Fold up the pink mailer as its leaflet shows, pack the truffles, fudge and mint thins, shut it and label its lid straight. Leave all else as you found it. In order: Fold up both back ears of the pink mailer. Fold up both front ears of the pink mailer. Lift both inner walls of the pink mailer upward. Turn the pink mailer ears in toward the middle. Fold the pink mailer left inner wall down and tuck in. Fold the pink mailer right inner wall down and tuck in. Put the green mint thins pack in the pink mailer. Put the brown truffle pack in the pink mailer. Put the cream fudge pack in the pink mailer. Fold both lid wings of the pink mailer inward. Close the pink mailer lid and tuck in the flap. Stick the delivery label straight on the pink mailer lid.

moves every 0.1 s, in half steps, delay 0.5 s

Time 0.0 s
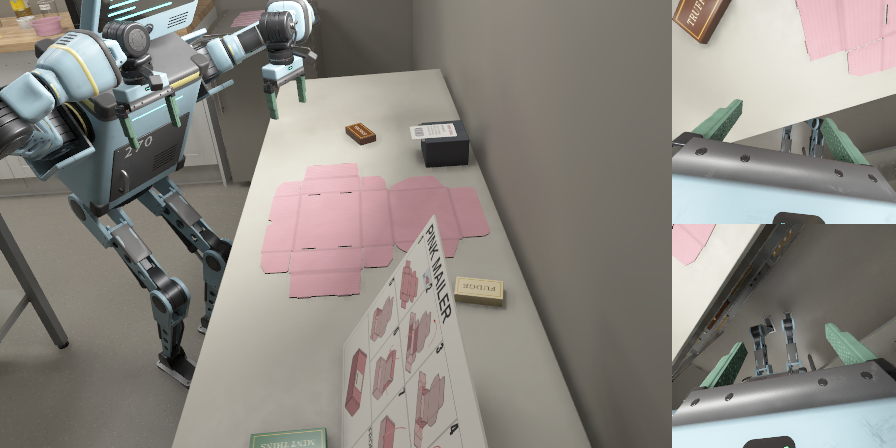C534 R386622527501600500444500417110e340585469 L455639589500600500444500417110e463596665

hold
R500494500e516516496 L500494500e506510497
R499480501e537536492 L500480500e511522492
R499464501e551540495 L501464501e513522485
R500452500499500499500e551528501 L501452501499500499500e510512482
R500446500e544512508 L500446500e507502482
R500452500500500500500e524492507 L500452500e504494482
R500460500e504470504 L500458500e503492483
R500468500e494464503 L500468500e500494483
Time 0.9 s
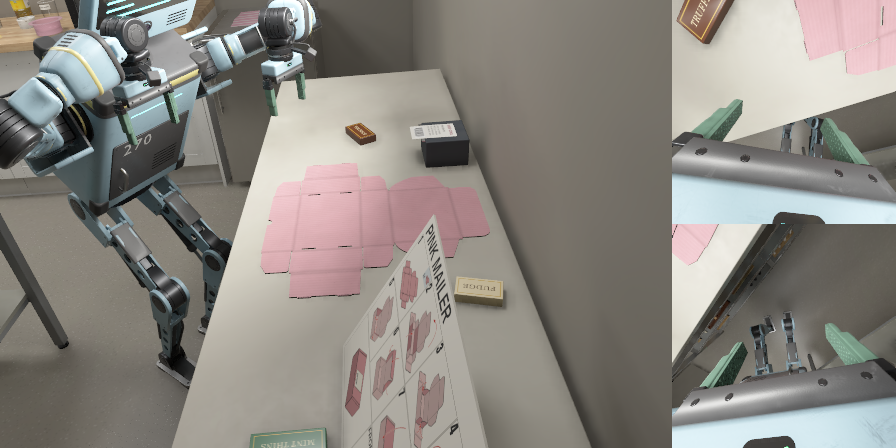C534 R385619527501600500444500417110e343588468 L455636589500600500444500417110e464598665

R503482500501500501500e494476500 L500484500501500501500e500506486
R503498500 L500498500e502516490
L501504499
hold
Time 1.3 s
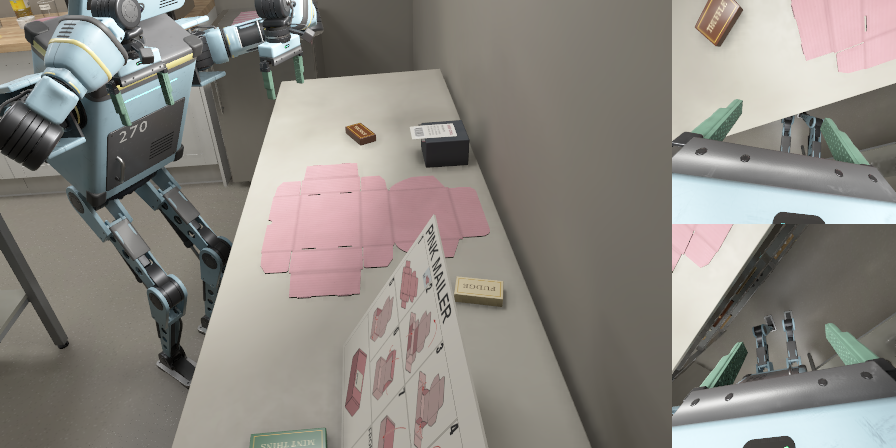C534 R385608527501600499444500417110e352591469 L455625589500600499444499417110e466599661

hold
hold
B500499501
B502496505
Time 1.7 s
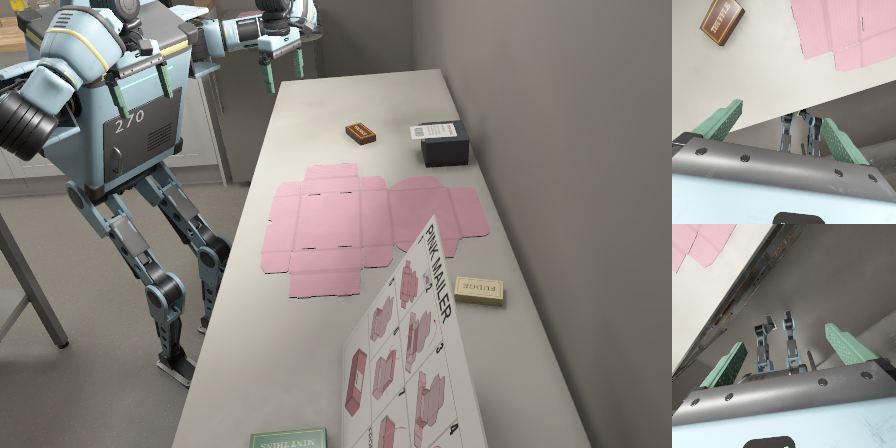C534 R386605527501600500444500417110e351586469 L455622589499600500444500417110e466600658

B505492510
B507488515
B509484520
B511480525
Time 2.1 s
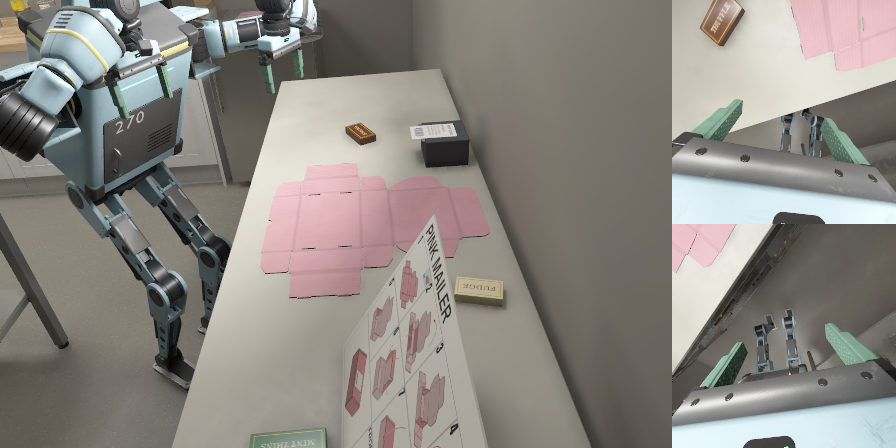C534 R386605527501600500444500417110e351586469 L455622589499600500444500417110e466601658

B513476530
B515473534
R500500497 B517471537
B518469540
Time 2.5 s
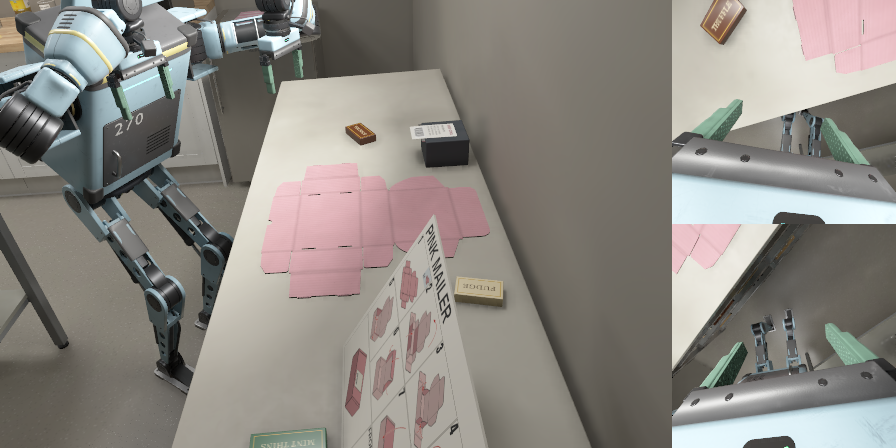C534 R388605524501600500447500415110e355586466 L455622589499600500447500415110e464601658

B519467542
B520465544
B521464546
B521464547
